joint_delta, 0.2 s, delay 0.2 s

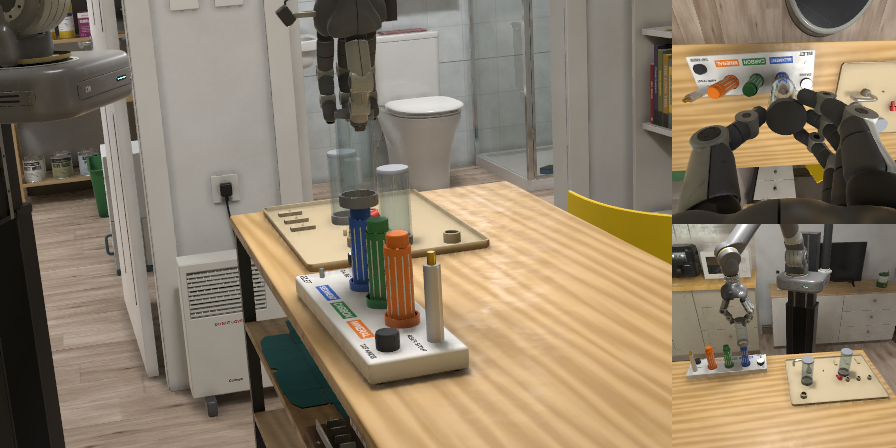R joints -1 31 -15 100 -6 62 -148, 599 -93 296, -3 3 -100, -38 92 4, 50, tips 0 -35 176, 30 25 177, 0 39 179, -30 26 177. Torso joints 893. Base. Camera 951 -1618 534, -24 94 -25, 97 23 -7

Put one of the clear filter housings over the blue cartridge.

R510537514511526443511485t500510498i500498500m500484497r500500500 B500500500
